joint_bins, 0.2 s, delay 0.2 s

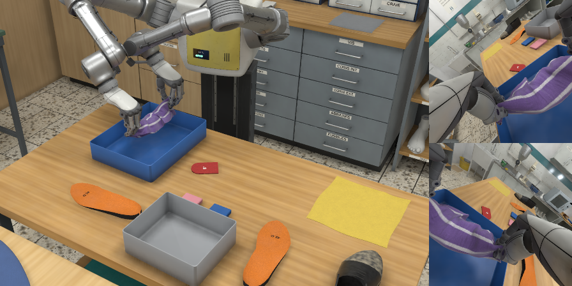R joints 112 57 -112 103 138 -31 -37, 642 -114 130, 0 0 -100, 25 97 0, 0, tips 17 42 135, 24 54 135, 6 53 136, -11 52 131. L joints 118 16 -99 92 -71 99 -14, 442 -60 129, 0 0 -100, -26 -97 0, 0, tips 17 -39 134, 23 -56 136, 6 -54 135, -11 -52 131. Torso joints 663. Base. Camera 1968 579 1051, -80 -25 -55, -30 96 0

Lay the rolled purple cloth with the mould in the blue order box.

121 123 123 128 126 139 125 0 128 128 128 128 128 128 128 128 128 128 128 128 120 121 122 126 122 122 132 0 128 128 128 128 128 128 128 128 128 128 128 128 128 128 128 128
